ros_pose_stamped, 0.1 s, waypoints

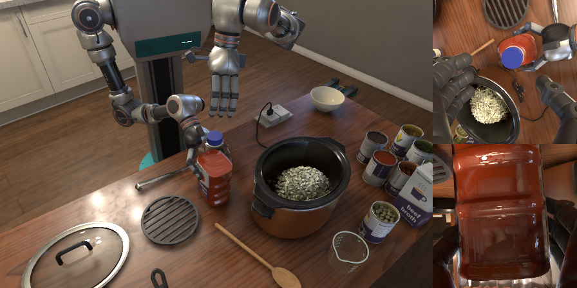R 625 -27 119, 85 14 -51, -16 99 1, 82, tips 0 -52 145, 23 47 147, 0 48 146, -23 48 147. L 627 -18 367, 18 -21 -96, -95 20 -23, 76, tips 0 48 145, 23 -46 147, 0 -46 147, -23 -46 147. Base. Camera 1215 -286 825, -67 30 -68, 40 92 1
right_pose: {position: {x: 0.6253, y: -0.0272, z: 0.1190}, orientation: {x: -0.070, y: 0.867, z: 0.043, w: 0.492}}
right_gripper: {position: 0.0819}
right_thumb: {thumb_x: 0.0000, thumb_y: -0.0521, thumb_z: 0.1448}
right_index: {index_x: 0.0230, index_y: 0.0472, index_z: 0.1465}
right_middle: {middle_x: 0.0000, middle_y: 0.0475, middle_z: 0.1465}
right_ring: {ring_x: -0.0230, ring_y: 0.0478, ring_z: 0.1465}
left_pose: {position: {x: 0.6271, y: -0.0179, z: 0.3671}, orientation: {x: -0.616, y: 0.775, z: -0.142, w: 0.006}}
left_gripper: {position: 0.0760}
left_thumb: {thumb_x: 0.0000, thumb_y: 0.0477, thumb_z: 0.1449}
left_index: {index_x: 0.0230, index_y: -0.0460, index_z: 0.1466}
left_middle: {middle_x: 0.0000, middle_y: -0.0460, middle_z: 0.1466}
left_ring: {ring_x: -0.0230, ring_y: -0.0460, ring_z: 0.1466}
base: {forward: 0.0000, left: 0.0000, turn_left: 0.000}

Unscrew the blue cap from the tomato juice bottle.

right_pose: {position: {x: 0.6254, y: -0.0275, z: 0.1191}, orientation: {x: -0.069, y: 0.867, z: 0.041, w: 0.492}}
right_gripper: {position: 0.0681}
right_thumb: {thumb_x: 0.0000, thumb_y: -0.0215, thumb_z: 0.1414}
right_index: {index_x: 0.0230, index_y: 0.0285, index_z: 0.1446}
right_middle: {middle_x: 0.0000, middle_y: 0.0289, middle_z: 0.1447}
right_ring: {ring_x: -0.0230, ring_y: 0.0282, ring_z: 0.1447}
left_pose: {position: {x: 0.6296, y: -0.0244, z: 0.3371}, orientation: {x: -0.574, y: 0.817, z: -0.056, w: 0.005}}
left_gripper: {position: 0.0759}
left_thumb: {thumb_x: 0.0000, thumb_y: 0.0483, thumb_z: 0.1449}
left_index: {index_x: 0.0230, index_y: -0.0463, index_z: 0.1466}
left_middle: {middle_x: 0.0000, middle_y: -0.0463, middle_z: 0.1466}
left_ring: {ring_x: -0.0230, ring_y: -0.0463, ring_z: 0.1466}
